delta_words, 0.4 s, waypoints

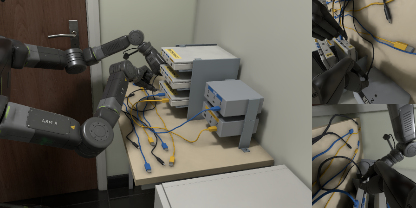R 6 489 1101, 74 63 23, -22 -9 97, 0, tips 15 37 126, 16 57 127, 7 44 67, -10 42 59, -21 40 54. L 73 482 1257, 69 57 45, -23 -42 88, 0, tips 13 -33 125, 16 -54 126, 6 -44 67, -10 -41 59, -22 -40 54. Base. Camera 576, 2 46 89, 100 -4 0

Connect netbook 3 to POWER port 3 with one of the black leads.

R right 5 away 2 tipaway 1 ccw 2 tipright 3t502510497i501489497m500500499r500500499l500500499 L right 2 up 1 tipaway 1 ccw 2 tipright 2 close 1t502488497i501505498m500500501r500500500l500500500 B500500500
